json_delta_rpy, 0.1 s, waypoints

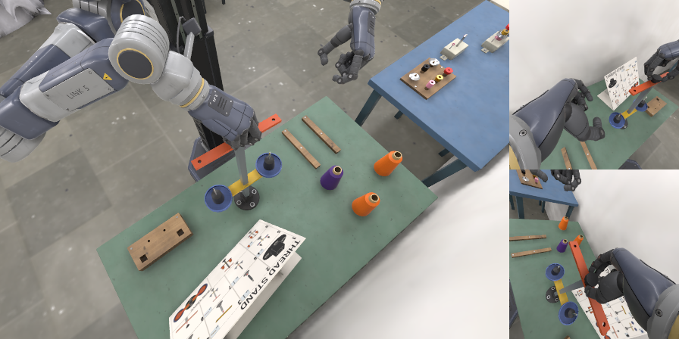R 409 -148 448, -2 2 -100, 79 62 -1, 28, tips 15 26 124, 24 69 126, 6 69 125, -10 40 64, -21 39 59. L 414 106 463, -16 -60 -79, -96 26 0, 23, tips 17 -20 107, 17 -73 108, 6 -44 74, -10 -40 66, -21 -39 60. Base. Camera 657 -281 900, -33 23 -92, 61 79 -1

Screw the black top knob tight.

{"right": {"position": {"x": 1.1, "y": -0.9, "z": 0.2}, "rotation": {"roll": 0.3, "pitch": -0.9, "yaw": 17.0}, "grip": 0.09, "thumb": {"thumb_x": 3.3, "thumb_y": 32.3, "thumb_z": -13.2}, "index": {"index_x": -1.3, "index_y": -14.0, "index_z": -4.6}, "middle": {"middle_x": 0.0, "middle_y": -13.4, "middle_z": -6.2}, "ring": {"ring_x": 0.0, "ring_y": 0.0, "ring_z": -0.9}, "little": {"little_x": 0.1, "little_y": -0.1, "little_z": -1.0}}, "left": {"position": {"x": 0.8, "y": 0.5, "z": 0.1}, "rotation": {"roll": 0.3, "pitch": -0.1, "yaw": 0.1}, "thumb": {"thumb_x": 0.6, "thumb_y": -0.4, "thumb_z": -0.1}, "index": {"index_x": 0.2, "index_y": 0.5, "index_z": -0.1}, "middle": {"middle_x": 0.0, "middle_y": 0.0, "middle_z": 0.1}, "ring": {"ring_x": -0.1, "ring_y": -0.2, "ring_z": -0.4}, "little": {"little_x": 0.4, "little_y": 0.0, "little_z": 0.0}}, "base": {"forward": 0.2, "left": -0.3, "turn_left": 0.0}}
